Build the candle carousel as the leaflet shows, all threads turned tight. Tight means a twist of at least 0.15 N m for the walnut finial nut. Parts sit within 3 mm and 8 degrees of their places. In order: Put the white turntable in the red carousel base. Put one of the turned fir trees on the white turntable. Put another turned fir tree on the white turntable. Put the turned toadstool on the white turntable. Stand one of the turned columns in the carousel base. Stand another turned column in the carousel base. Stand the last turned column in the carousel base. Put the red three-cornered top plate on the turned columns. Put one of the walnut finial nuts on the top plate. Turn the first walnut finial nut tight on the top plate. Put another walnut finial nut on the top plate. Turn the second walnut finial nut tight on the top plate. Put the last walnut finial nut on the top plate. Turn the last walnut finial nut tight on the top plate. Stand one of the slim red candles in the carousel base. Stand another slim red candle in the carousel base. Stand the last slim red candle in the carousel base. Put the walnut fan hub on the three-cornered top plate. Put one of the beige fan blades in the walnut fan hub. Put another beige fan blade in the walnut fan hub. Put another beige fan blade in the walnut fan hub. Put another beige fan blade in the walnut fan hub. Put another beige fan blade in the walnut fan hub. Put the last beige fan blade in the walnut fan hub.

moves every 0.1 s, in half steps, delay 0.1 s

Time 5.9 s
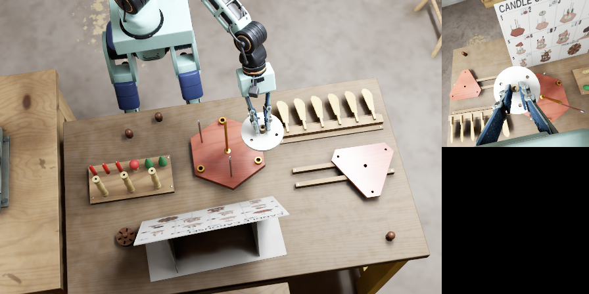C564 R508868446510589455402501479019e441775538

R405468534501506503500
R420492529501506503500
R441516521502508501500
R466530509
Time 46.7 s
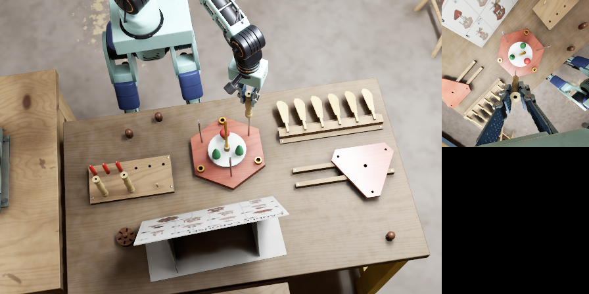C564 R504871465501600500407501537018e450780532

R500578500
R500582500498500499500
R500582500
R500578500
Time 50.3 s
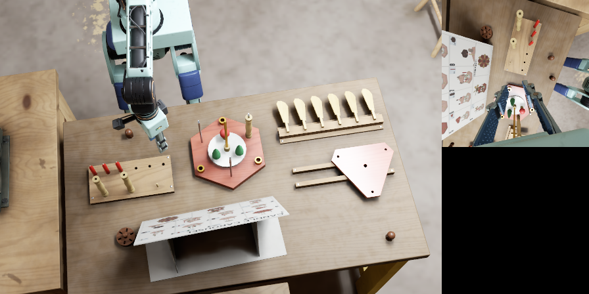C564 R432871429500600500441500581038e434782516

R390514447500518500500
R406540456499520502500
R426566464499522502500
R458578480497518501500
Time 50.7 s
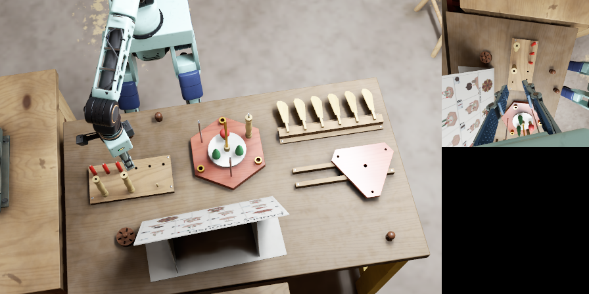C564 R412879420500600501454499589038e429789503

R482576492497514501500e508522475
R498558499
R503540499499504502500
R502520501
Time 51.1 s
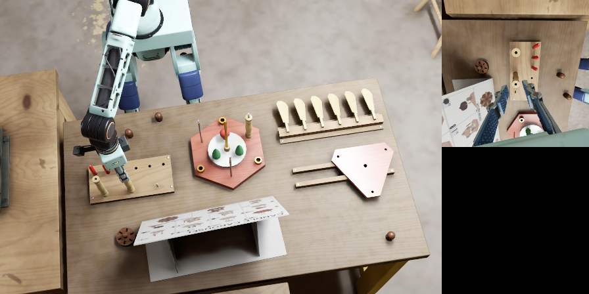C564 R409892418500600500460500592038e430793499

hold
hold
hold
hold
R498518499
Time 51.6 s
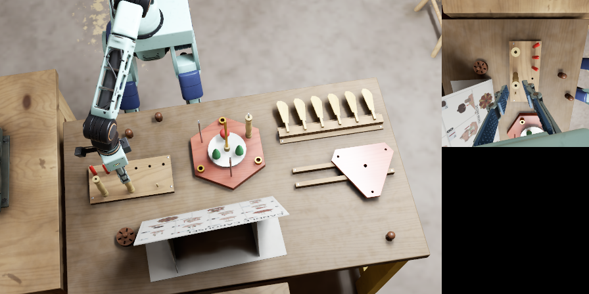C564 R409893419500600500460500592038e431793499

R497538501
R497554501
R498552499
R500542500
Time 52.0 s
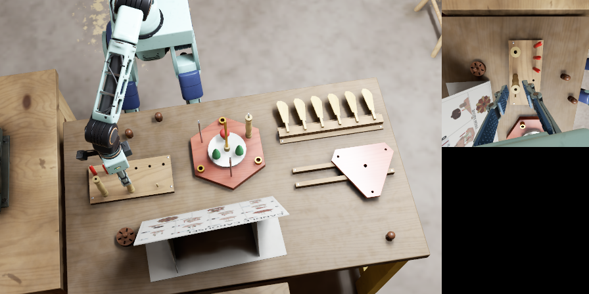C564 R409902419500600500460500592038e431796496

R500530500
R500516500
hold
hold
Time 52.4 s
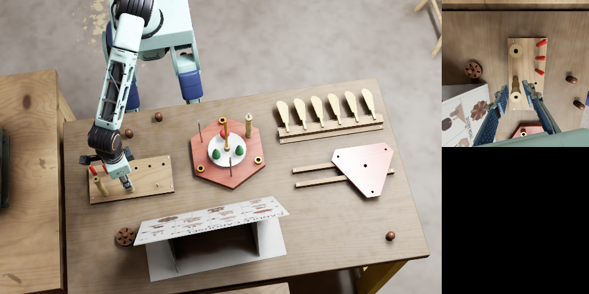C564 R409907418500600500460500592039e431798494

R500498500498500499461
R500500500
hold
hold
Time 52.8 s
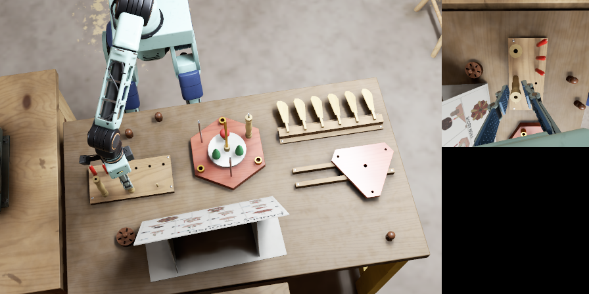C564 R409907419500600499460501592024e431797495

hold
hold
hold
hold
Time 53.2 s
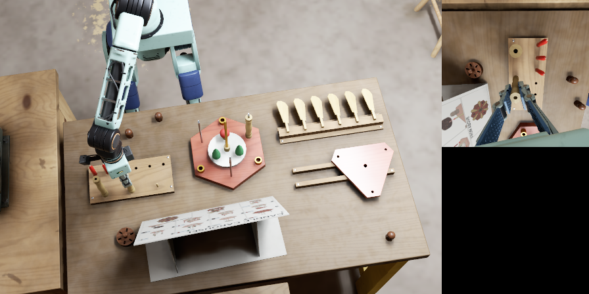C564 R409907419500600499460501592018e431797495

R500480500
R502458501500502500500
R512442503500512500500
R527436503502524501500
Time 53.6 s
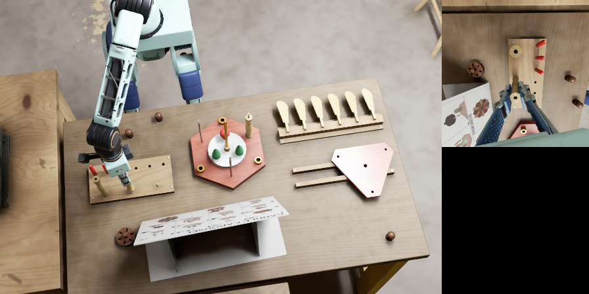C564 R409901419500600499462501592018e431794498

R556434506502530501500
R585436510502530501500
R601442513500526500500
R607446513500522500500
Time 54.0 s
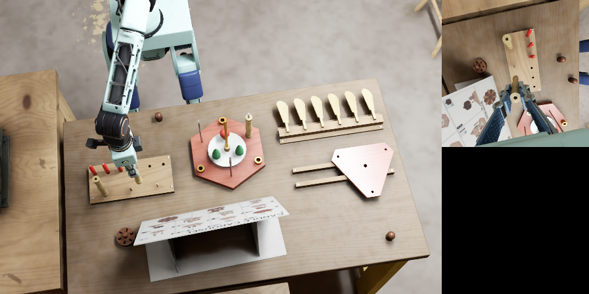C564 R423887420499600499482501598018e438790505

R610450512503520499500
R608454511503518499500
R606456511500518500500
R610454512500520500500
